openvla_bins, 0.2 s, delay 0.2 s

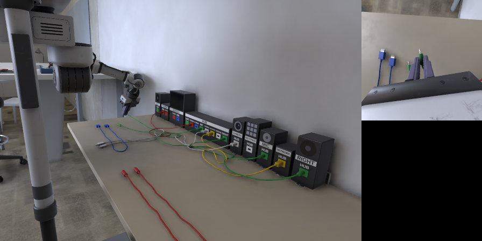R -331 -47 1352, -44 74 50, 60 -17 78, 11. Base. Camera 380, 4 -97 -25

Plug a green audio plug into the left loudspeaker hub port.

138 120 146 127 181 141 0 128 128 128
